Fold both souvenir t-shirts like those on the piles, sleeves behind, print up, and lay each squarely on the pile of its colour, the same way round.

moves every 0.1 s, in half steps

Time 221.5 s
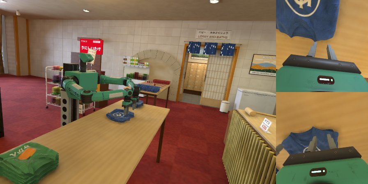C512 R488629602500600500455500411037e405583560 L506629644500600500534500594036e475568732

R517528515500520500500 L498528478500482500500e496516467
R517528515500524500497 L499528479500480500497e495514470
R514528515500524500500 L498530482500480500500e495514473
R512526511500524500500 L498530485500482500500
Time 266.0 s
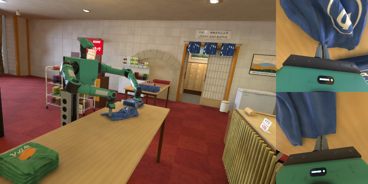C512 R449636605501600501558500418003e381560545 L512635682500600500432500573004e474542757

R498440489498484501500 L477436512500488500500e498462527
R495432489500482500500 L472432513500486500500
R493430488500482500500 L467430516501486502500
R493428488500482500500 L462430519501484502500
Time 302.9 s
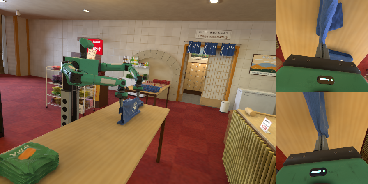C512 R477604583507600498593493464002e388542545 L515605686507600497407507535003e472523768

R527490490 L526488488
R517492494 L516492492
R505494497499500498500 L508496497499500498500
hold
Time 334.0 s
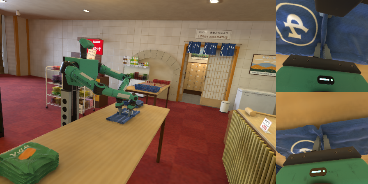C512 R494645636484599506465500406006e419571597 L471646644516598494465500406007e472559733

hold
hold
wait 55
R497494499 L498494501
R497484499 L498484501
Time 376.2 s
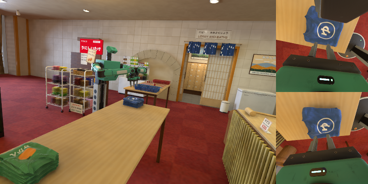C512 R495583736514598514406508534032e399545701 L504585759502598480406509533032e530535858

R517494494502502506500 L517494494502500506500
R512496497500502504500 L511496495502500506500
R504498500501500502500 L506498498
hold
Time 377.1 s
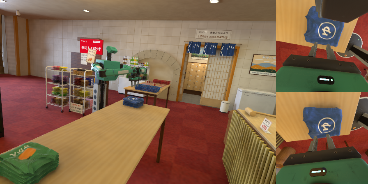C512 R497583735511598515406506534032e403545703 L506584758499598481406505533032e529535858

R500502488498500501500
R502508480498500501503
R502512473497500502500
R503518463498502504503
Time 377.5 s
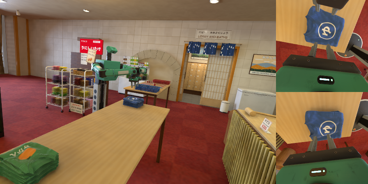C512 R498585730510599513406505534038e403545703 L506584758499598481406505533032e529535858

R503522453496502505500
R504528450495502503503
R505530452495502503500
R504532455496502505500
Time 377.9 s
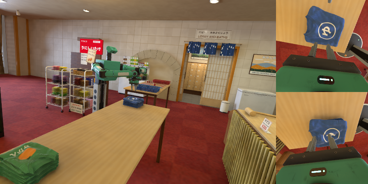C512 R500592719507599511407502535041e403546703 L506584758499598481406505533032e529535858

R505532459496500505500
R504534462493500504505
R505538466493502504500
R503540472495502503500
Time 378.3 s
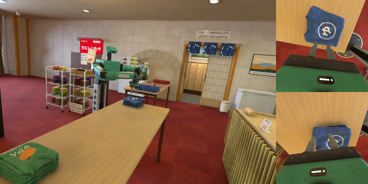C512 R501600711503600507407500536046e406548705 L506584758499598481406505533032e529535858

R504540476497500502500
R504542476496500500500
R502544477496500500500
R502548480496500500503
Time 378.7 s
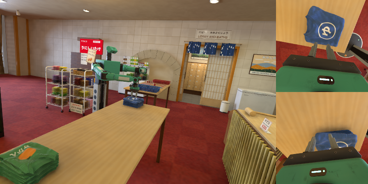C512 R502610705502600505407500536048e408551706 L506584758499598481406505533032e529535858

R503550482496500500500
R504552483496500500500
R503554486497500502500
R501552490497500502500
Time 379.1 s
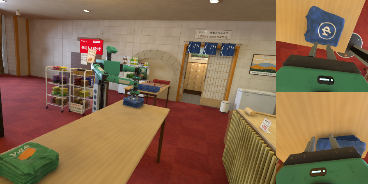C512 R503622702500600502407499536049e410556709 L506584758499598481406505533032e529535858

R500544493496500500500
R500534496
R500524500
R500514500
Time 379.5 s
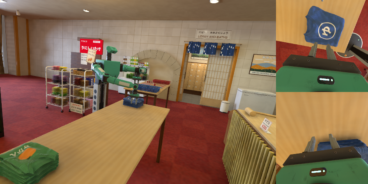C512 R504629701500600501407500536049e411560711 L506584758499598481406505533032e529535858

hold
hold
hold
R496500505
R494504509
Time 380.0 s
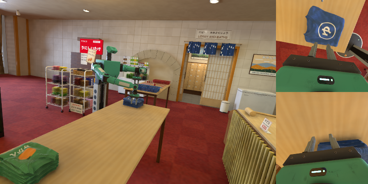C512 R504630701500600501407500536049e412560711 L506584758499598481406505533032e529535858

R491508515
R488510519
R489512524
R489512524
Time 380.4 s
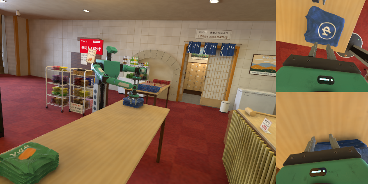C512 R502633704500600500407500536049e410562710 L506584758499598481406505533032e529535858

R495508522
R498502520
R502500518
R503498517
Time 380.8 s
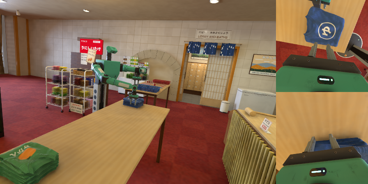C512 R501634708500600500407500536049e409563711 L506584758499598481406505533032e529535858

R503498517
R503498517
R503498517
R503498517
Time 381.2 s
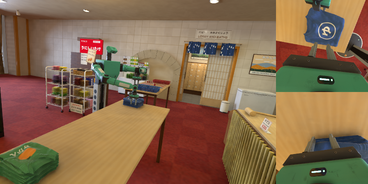C512 R503634712500600501407500536049e410563711 L506584758499598481406505533032e529535858

R503498517
R505498516498500501497
R504496514
R503496512500500500500
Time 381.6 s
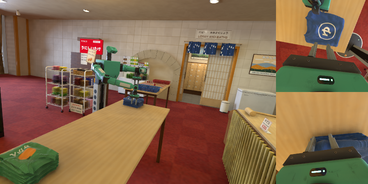C512 R504634714500600500407500536046e412563712 L506584758499598481406505533032e529535858

R502498511
R501498509
hold
R499498503500500500503
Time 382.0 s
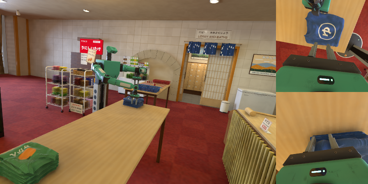C512 R504634716500600500407500536046e412563713 L506584758499598481406505533032e529535858

hold
hold
R497498502500500500497
hold
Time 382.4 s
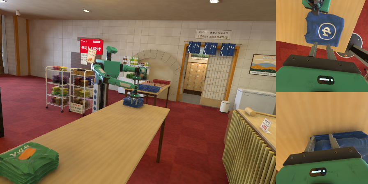C512 R504634716500600500407500536046e412563713 L506584758499598481406505533032e529535858

hold
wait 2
R497498499
R497498495500500500503
R494496490
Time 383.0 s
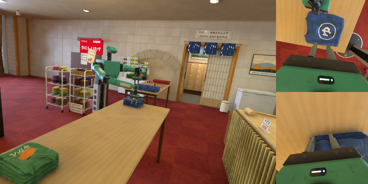C512 R504634715500600500407500536049e412563713 L506584758499598481406505533032e529535858

R491496486
R490496485500500500497
R491494482
R491492482
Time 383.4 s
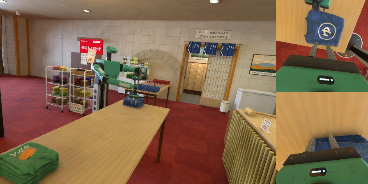C512 R502634711500600500407500536046e411563712 L506584758499598481406505533032e529535858

R490490485499500498504
R491484489502500499500
R492472491505500497500
R490454492505500497500
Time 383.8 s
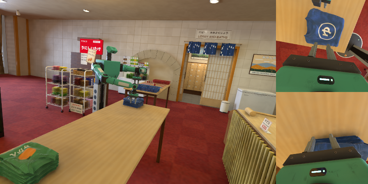C512 R501629708501600502407500536050e408561709 L506584758499598481406505533032e529535858

R487440494506500498503
R485430498506500498500
R486426500506500498500
R488430503506500498500
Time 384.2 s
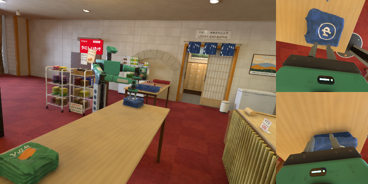C512 R498615708503600507407500536053e404556705 L506584758499598481406505533032e529535858

R488436507506500498503
R489440509505500497500
R491444515505500497500
R493444523504500500500
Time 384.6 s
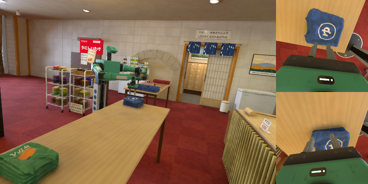C512 R496602710505599510407500536056e400551703 L506584758499598481406505533032e529535858

R494444528504500500500
R495446534504500500500
R496448538503500498503
R497452540503500498500
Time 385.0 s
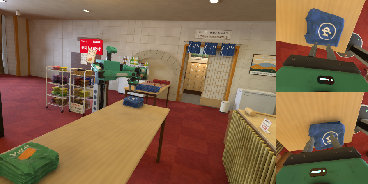C512 R495591717506599513407501536059e400547702 L506584758499598481406505533032e529535858

R497456540504500500500
R498462539504500500500e509484504
R498468534e509486504
R497476525502500499500e507492503
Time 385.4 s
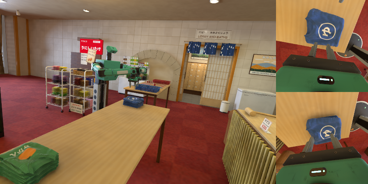C512 R495584724506599515407500536059e401543702 L506584758499598481406505533032e529535858

R498484520e507496503
R499490510
hold
L498496501
hold
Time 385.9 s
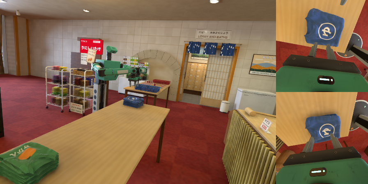C512 R495582726506599516407500536059e401543702 L506584758499598481406505533032e529535858

R497498502500500500503 L498498504500500500503
R494496502500498500500 L496496509
R489496502500498500504 L495496515502500499506
R482494502500498500500 L495494522502502499500
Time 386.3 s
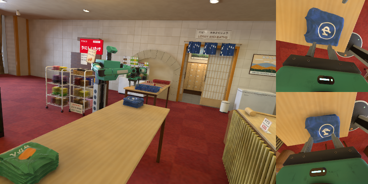C512 R494582726506599516407500536066e400543701 L506584760499598482406505533041e530535859

R475494502498496501505 L492492529502502499508
R469492503497494499500 L492490536503502501500
R466492502497494499506 L491490541503502501509
R465490501497494502500 L490488544503504501500
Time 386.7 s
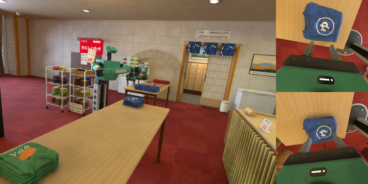C512 R488581726506599515405501532077e395542699 L504582767499599484406505535058e531534864

R463490502497494502506 L490488544504504500509
R463492502497494502500 L492490543504502500500
R462492500498494501505 L492490543504502500508
R463490502498494501500 L490490544506502501500
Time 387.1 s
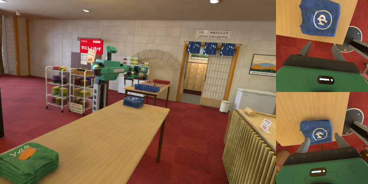C512 R481579726504599513404500528088e390541697 L503580776499599486407504537075e533533870

R463490502498494501505 L490490544504502502509
R463490502496494500500 L490490544503502501500
R465492501496494500506 L490490544504504500509
R463492502498494501500 L490490544e503488527
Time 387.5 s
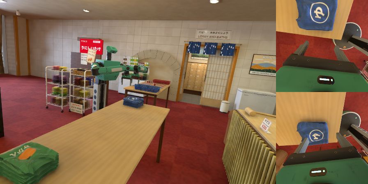C512 R473578726503599510403501524099e384541695 L501578785498599489408502539093e534532877

R463492502498494501506 L490490544504502500508
R465490501497494502500 L490488544504502500500
R465490501497494502503 L489488542504502502506
R468492501498496501500 L493492538504502502500
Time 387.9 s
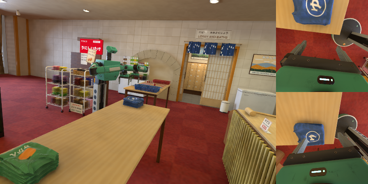C512 R465576726502600508402500519108e378540693 L499576794498600492408501540107e534530884

R472494501498496501500 L494494532503502501503
R479496501 L494494525502502499500
R487496501498498501500 L495494518502502499500
R492496503 L496496509
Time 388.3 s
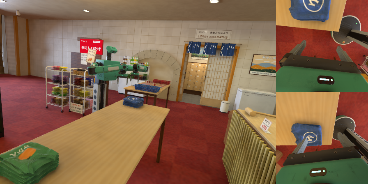C512 R461575726501600507401500517108e374539693 L497575799498600493409501542110e534530887

hold
R498498501
hold
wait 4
L497498499
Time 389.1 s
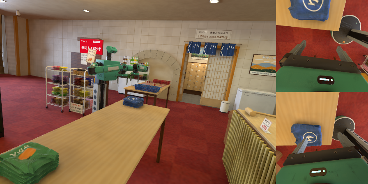C512 R461575725501600507401500517108e374539693 L497575799498600494409500542110e534530887

hold
hold
L498498504
hold
hold
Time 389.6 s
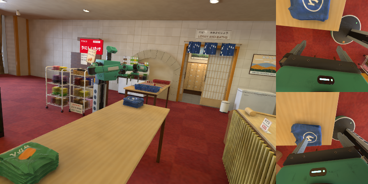C512 R461575725501600507401500517108e374539693 L497575799498600494409500542110e534530887

hold
hold
hold
hold
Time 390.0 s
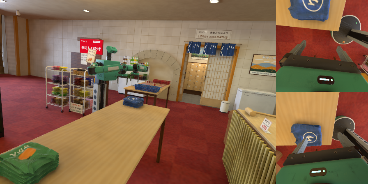C512 R461575725501600507401500517108e374539693 L497575799498600494409500542110e534530887

hold
hold
hold
hold
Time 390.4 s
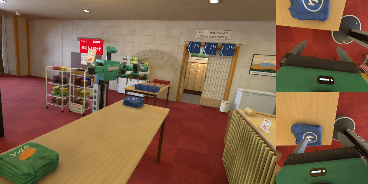C512 R461575725501600507401500517108e374539693 L497575799498600494409500542110e534530887

done
